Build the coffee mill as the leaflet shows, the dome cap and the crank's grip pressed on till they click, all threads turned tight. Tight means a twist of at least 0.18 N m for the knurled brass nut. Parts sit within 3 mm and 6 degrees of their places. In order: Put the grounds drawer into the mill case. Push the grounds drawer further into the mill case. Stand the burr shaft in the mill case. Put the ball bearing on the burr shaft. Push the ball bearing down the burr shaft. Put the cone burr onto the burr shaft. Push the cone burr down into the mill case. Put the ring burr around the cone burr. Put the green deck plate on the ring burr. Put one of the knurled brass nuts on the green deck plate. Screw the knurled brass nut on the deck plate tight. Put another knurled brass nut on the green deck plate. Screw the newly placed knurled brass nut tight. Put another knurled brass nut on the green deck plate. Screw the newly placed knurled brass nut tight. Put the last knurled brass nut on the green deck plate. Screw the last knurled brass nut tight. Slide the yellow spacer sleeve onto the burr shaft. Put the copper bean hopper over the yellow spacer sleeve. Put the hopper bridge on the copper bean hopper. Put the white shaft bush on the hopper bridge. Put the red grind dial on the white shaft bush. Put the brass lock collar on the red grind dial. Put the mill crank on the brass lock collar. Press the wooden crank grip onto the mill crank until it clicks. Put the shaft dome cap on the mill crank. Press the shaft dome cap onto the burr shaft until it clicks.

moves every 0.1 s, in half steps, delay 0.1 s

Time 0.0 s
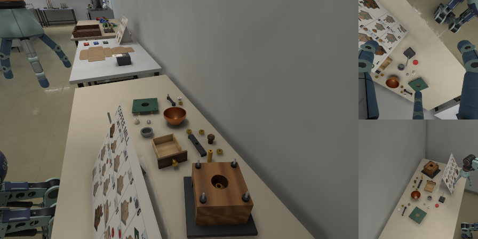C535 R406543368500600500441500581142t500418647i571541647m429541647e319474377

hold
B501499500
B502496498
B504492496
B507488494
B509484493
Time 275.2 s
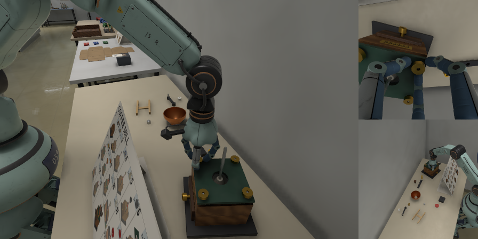C535 R512599341499600500515500599031t500477646i520512647m480512647e440488352

R500500500500388500500
R500500500500390500500
R501500502500390500500t500505500i496497500m504497500
R501500502500388500500
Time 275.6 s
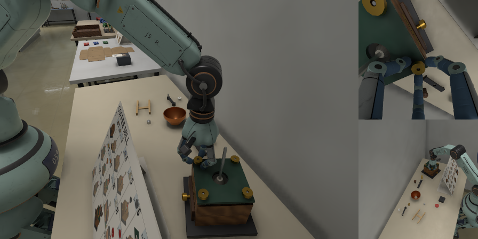C535 R512599341499600500437500578030t500477646i520512647m480512647e440488352

R500500500500412500500t500505500i496497500m504497500
R500500500500458500500t500505500i495497500m505497500
Rt500501499i499499499m502499499
Rt500504498i494496497m507497497
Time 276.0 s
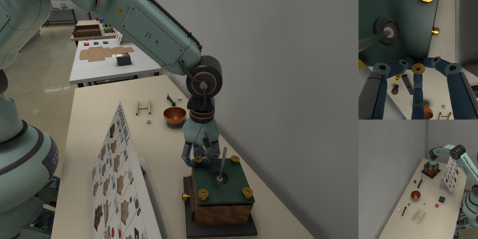C535 R512599341499600500407499538021t500482647i516510648m483509647e440488353

Rt500508496i489492494m512494494
R500500500500526500500t500511495i486491492m514493492
R500500500500570500500
R499500498500598500500
R499498498499608498500
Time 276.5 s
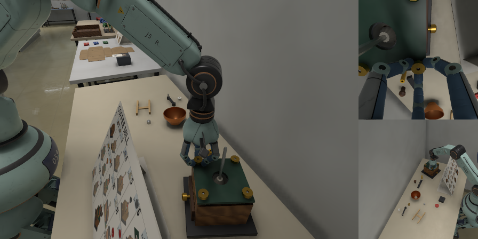C535 R512599341499600500420499559019t500482646i516509646m485509646e441488353

R499498498500610500500m512492493
R500498500500610500500
R500498500500612500500
R498498499500612500500
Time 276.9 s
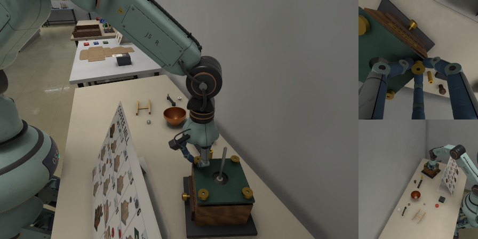C535 R512599341499600500488500599019t500482646i515509646m485509646e440488353

R498498499500612500500
R498498501500612500500
R498498501500612500500
R498498501500610500500m512491493
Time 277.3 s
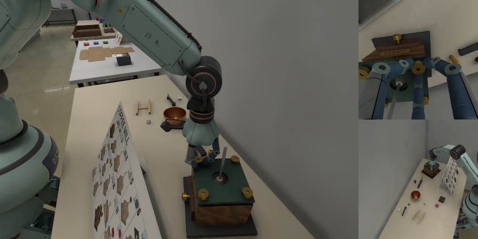C535 R512599341500600500558500582019t500483646i515509646m485509646e440488353

R498498501500612500500
R498498501500612500500
R498498501500610500500
R499498502500610500500
